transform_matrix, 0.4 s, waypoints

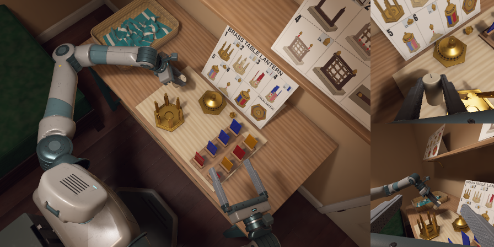R 475 -179 1197, 37 93 -7, 86 -37 -36, 128. L 657 273 969, 45 -24 -86, -48 -88 0, 36. Base. Camera 212 -248 2166, 25 27 -93, 75 -67 0
right matrix: 0.361 0.857 0.369 0.475 -0.072 -0.369 0.927 -0.179 0.930 -0.361 -0.071 1.197; gripper: 0.128
left matrix: 0.756 -0.477 0.448 0.657 -0.411 -0.879 -0.243 0.273 0.510 -0.001 -0.860 0.969; gripper: 0.036
base: 0.000 0.000 0.000

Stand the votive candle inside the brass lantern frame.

right matrix: 0.361 0.856 0.370 0.475 -0.072 -0.370 0.926 -0.178 0.930 -0.361 -0.072 1.197
left matrix: 0.430 -0.810 0.399 0.631 -0.592 -0.587 -0.553 0.261 0.682 0.001 -0.732 0.986; gripper: 0.029
